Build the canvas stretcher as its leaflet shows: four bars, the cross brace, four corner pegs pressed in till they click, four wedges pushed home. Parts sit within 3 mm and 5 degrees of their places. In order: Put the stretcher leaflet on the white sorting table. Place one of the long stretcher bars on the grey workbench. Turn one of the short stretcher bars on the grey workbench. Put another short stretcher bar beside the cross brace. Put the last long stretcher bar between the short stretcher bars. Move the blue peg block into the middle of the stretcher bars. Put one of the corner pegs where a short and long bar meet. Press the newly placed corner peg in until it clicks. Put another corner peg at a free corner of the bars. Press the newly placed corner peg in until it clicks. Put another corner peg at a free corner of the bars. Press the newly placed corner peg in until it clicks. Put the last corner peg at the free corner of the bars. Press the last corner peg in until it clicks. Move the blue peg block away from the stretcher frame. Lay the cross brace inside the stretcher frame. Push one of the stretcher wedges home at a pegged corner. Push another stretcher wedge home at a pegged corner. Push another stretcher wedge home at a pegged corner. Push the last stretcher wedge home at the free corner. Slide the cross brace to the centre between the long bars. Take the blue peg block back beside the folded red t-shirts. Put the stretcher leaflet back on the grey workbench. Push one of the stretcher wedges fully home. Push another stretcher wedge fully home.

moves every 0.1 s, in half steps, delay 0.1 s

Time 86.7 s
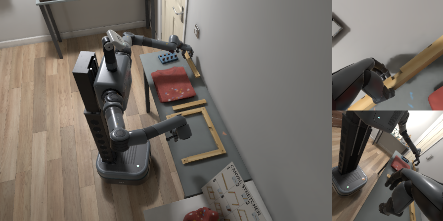C552 R518844468499600501474499597048t516515623i526579625m506579625r484580621e450769414 L550871682511599505405512472030t517475623i526429624m506429624r485430621e433815661

L485486399
L486494392
L487498389
L486498392e498520492
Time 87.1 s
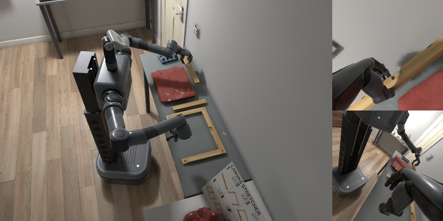C552 R518844468499600500474499597048t516515623i526579625m506579625r484580621e450769414 L546868660511599505405512472030t517475623i526429624m506429624r485430621e427817660

L486498392500502500500
L486498392
L488498391498502501500
L488498391
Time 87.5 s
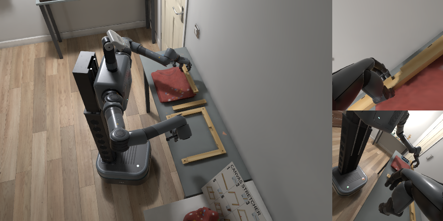C552 R518844468499600500474499597048t516515623i526579625m506579625r484580621e450769414 L543868636511599505405512473030t517475623i526429624m506429624r485430621e428823657

L486498392e531528486
L486498392
L486498392
L487498389
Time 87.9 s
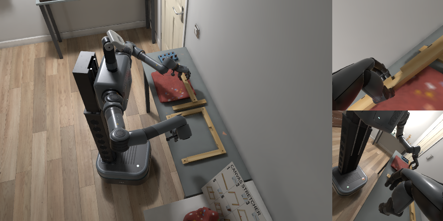C552 R518844468499600500474499597048t516515623i526579625m506579625r484580621e450769414 L540868611511599505405512473030t517475623i526429624m506429624r485430621e434830654

L486498392498502501500
L487498394
L485498390500502500500e556540450
L486500392500502500500e558536445
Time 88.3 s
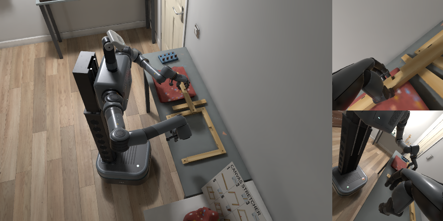C552 R518844468499600500474499597048t516515623i526579625m506579625r484580621e450769414 L537868587511599505404512473030t517475623i526429624m506429624r485430621e445840645

L487500394e557538437
L486498392498502501500e554536429
L483498391e551530424
L480500393e546526422
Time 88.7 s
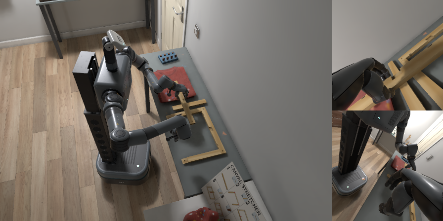C552 R518844468499600500474499597048t516515623i526579625m506579625r484580621e450770414 L534868563511599505404512474030t517475623i526429624m506429624r485430621e458848631

L476500394e540522418
L472498396498502501500e534518416
L466498397e527514415
L462500398e520510414
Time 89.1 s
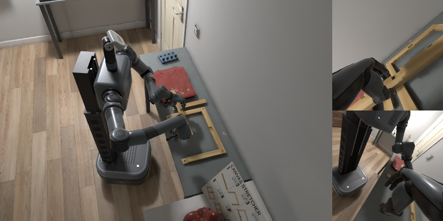C552 R518844468499600500474499597048t516515623i526579625m506579625r484580621e450769414 L528868540511599504404512475030t517475623i526429624m506429624r485430621e467853613

L460500397e515506412
L458500398e510502412
L459500400e506498412
L460500402e500494414
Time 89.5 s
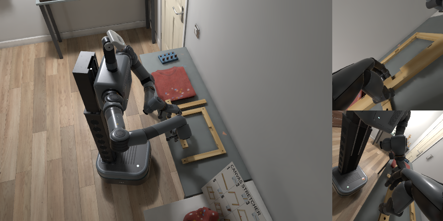C552 R518844468499600500474499597048t516515623i526579625m506579625r484580621e450769414 L519868517511599504404512475030t517476623i526429624m506429624r485430621e471855593

L460510408e500490423
L466522421e514482443
L479540455e518484476
L493554484e507496501
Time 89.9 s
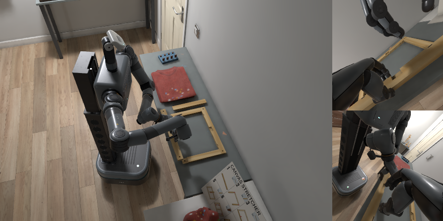C552 R518844467499600501474499597048t516515623i526579625m506579625r484580621e450769414 L512872498511599504404512475030t517476623i526429624m506429624r485430621e472852577

L500556500
L499546503
L498526501
L500510500
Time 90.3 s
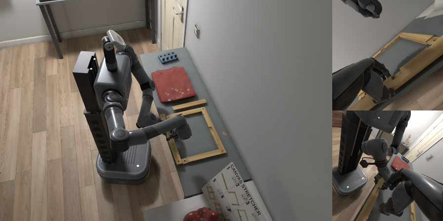C552 R518844468499600500474499597048t516515623i526579625m506579625r484580621e450769414 L511883497511599504404512475030t517476623i526429624m506429624r485430621e472853577

hold
L501500502
hold
hold
hold
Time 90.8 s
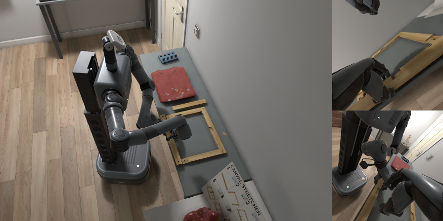C552 R518844468499600501474499597048t516515623i526579625m506579625r484580621e450769414 L511883497511599504404512475030t517476623i526429624m506429624r485430621e472853578

L499502503496500502500
L498504505495502502500
L498502505495502502500
Lt504460483m500511497
hold
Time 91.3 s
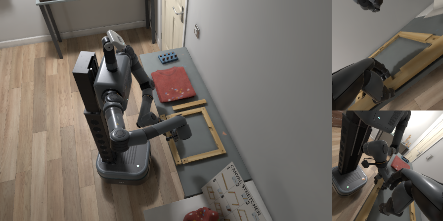C552 R518844468499600501474499597048t516515623i526579625m506579625r484580621e450769414 L511884498509600501403509476030t517476623i526429624m506429624r485430621e471854580

hold
hold
hold
L503510497502502499500
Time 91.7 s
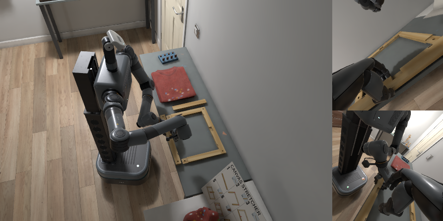C552 R518844468499600501474499597048t516515623i526579625m506579625r484580621e450769414 L511884498509600501403509476030t516476623i526429624m506429624r485430621e471854580

L507520492
L511518495
L512510501
L511504506
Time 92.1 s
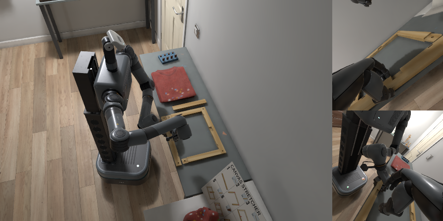C552 R518844467499600501474499597048t516515623i526579625m506579625r484580621e450769414 L513888497510600502403510477030t516476623i526429624m506429624r485430621e471853579

L510502507
L504502509
L501502511
L502502510
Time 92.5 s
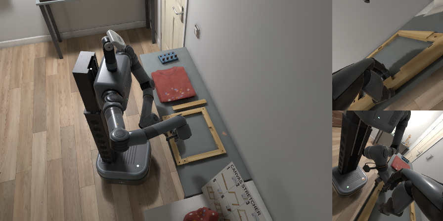C552 R518844468499600501474499597048t516515623i526579625m506579625r484580621e450769414 L514888498510600501403510477030t516476623i526429624m506429624r485430621e472853580

L508502507
L511502504500498500500
L511502499500496500500
L508502498
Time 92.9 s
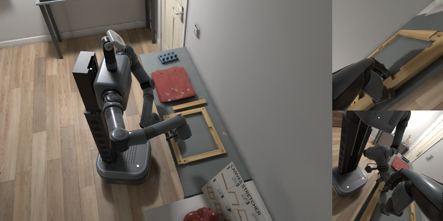C552 R517844468499600500474499597048t516515623i526579625m506579625r484580621e450769414 L516888499510600501403510476030t516476623i526430624m506429624r485430621e472853581

hold
hold
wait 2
L512502503
L521504508500498500500e511494506
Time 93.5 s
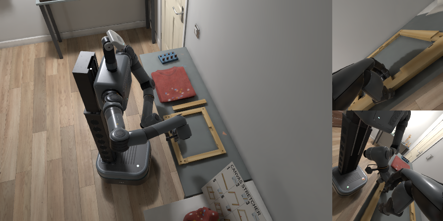C552 R518844468499600501474499597048t516515623i526579625m506579625r484580621e450769414 L517888499510600502404510475030t516476623i526430624m506429624r485430621e472853581

L521504508
L519504507
L518504505
L515504504
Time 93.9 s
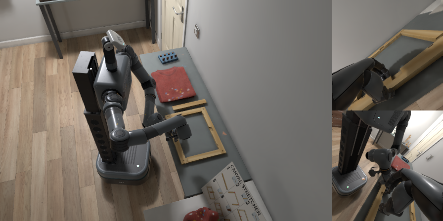C552 R518844468499600501474499597048t516515623i526579625m506579625r484580621e450769414 L521888501510600502404510474030t516476623i526430624m506429624r485430621e474852582

hold
L503504503
hold
Lt506460482i498524492
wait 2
Lt503478494i499512497m500506498r500503499
L503504501500498500500t499500500i500500501m500501500r500500501
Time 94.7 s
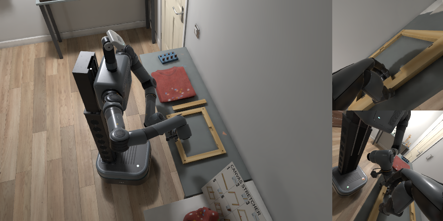C552 R517844468499600501474499597048t516515623i526579625m506579625r484580621e450769414 L522888501510600502404510474030t516476623i526430624m506429624r485430621e475852582

Lt500501500i500499500m500499500r500499500
Lt500501500i500498500m500498500r500498500
Li500498500m500497500r500497500
Lt500501500i500497500m500497500r500497500
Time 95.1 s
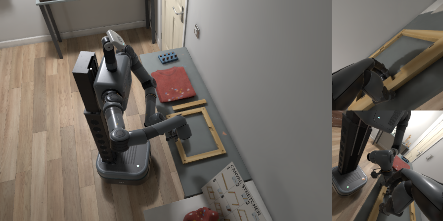C552 R518844468499600501474499597048t516515623i526579625m506579625r484580621e450769414 L523888501510600502404510474035t516479624i526428625m506428624r485428621e475852582

Lt501509500i501492500m500492500r499492500
Lt501510500m500494500r499494500
Lt501510500i500497500m500497500r500497500
L498504501t501508500
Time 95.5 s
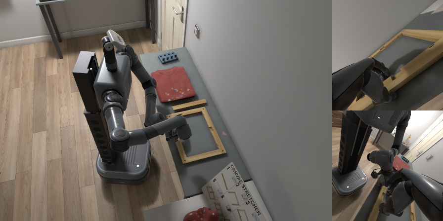C552 R518844468499600500474499597048t516515623i526579625m506579625r484580621e450769414 L523888501510600502404510473047t517484623i527420625m506421625r485421621e475852582

hold
hold
L497476499
L498448501
